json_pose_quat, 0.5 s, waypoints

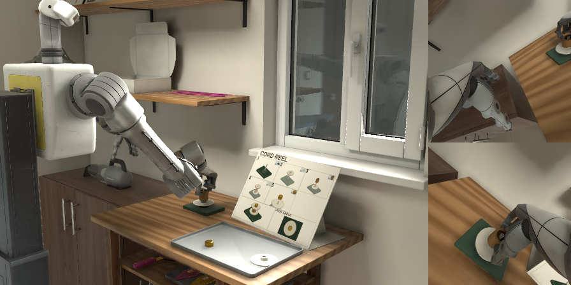R 695 -16 68, -1 5 -100, 99 14 -1, 21, tips 15 23 122, 18 73 123, 7 48 68, -11 46 61. L 517 294 217, 0 0 -100, -99 -12 0, 104, tips 9 10 133, 25 -112 135, 6 -113 135, -11 -113 131. Base. Camera -703 -1446 673, 70 69 -19, 70 -72 -1
{"right": {"position": [0.695, -0.016, 0.068], "rotation": [0.023, -0.656, -0.754, -0.015], "gripper": 0.021, "thumb": [0.015, 0.023, 0.122], "index": [0.018, 0.073, 0.123], "middle": [0.007, 0.048, 0.068], "ring": [-0.011, 0.046, 0.061]}, "left": {"position": [0.517, 0.294, 0.217], "rotation": [0.002, -0.748, 0.664, -0.001], "gripper": 0.104, "thumb": [0.009, 0.010, 0.133], "index": [0.025, -0.112, 0.135], "middle": [0.006, -0.113, 0.135], "ring": [-0.011, -0.113, 0.131]}, "base": [0.000, 0.000, 0.000]}

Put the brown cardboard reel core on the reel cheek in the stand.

{"right": {"position": [0.695, -0.017, 0.057], "gripper": 0.006, "thumb": [0.015, 0.032, 0.121], "index": [0.019, 0.064, 0.120], "ring": [-0.011, 0.045, 0.061]}, "left": {"position": [0.517, 0.293, 0.217], "rotation": [-0.001, -0.748, 0.663, 0.004]}, "base": [0.000, 0.000, -0.001]}
